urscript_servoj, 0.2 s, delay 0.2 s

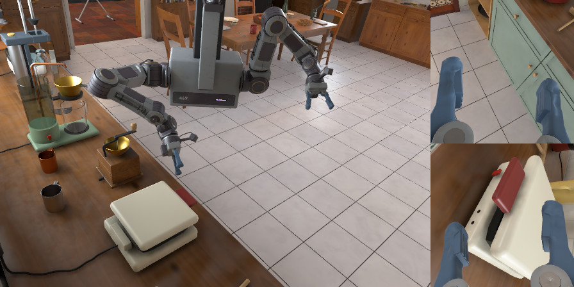R joints 107 38 52 135 26 61 54, 401 -95 1046, 80 29 -52, 52 6 85, 72. L joints 168 -3 -92 140 -76 -13 128, 278 416 1262, 86 3 -50, 0 -100 -7, 72. Torso joints 575. Camera 1316 -88 1791, -82 10 -56, 6 99 9
servoj([1.8687, 0.6631, 0.9154, 2.3561, 0.4503, 1.0634, 0.9485]) # right
rq_move(0) # right
servoj([2.9362, -0.0540, -1.6048, 2.4420, -1.3292, -0.2193, 2.2258]) # left
rq_move(0) # left
set_torso([0.575])

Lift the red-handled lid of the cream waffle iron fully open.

servoj([1.8836, 0.5625, 0.7321, 2.3394, 0.1440, 1.2245, 0.7243]) # right
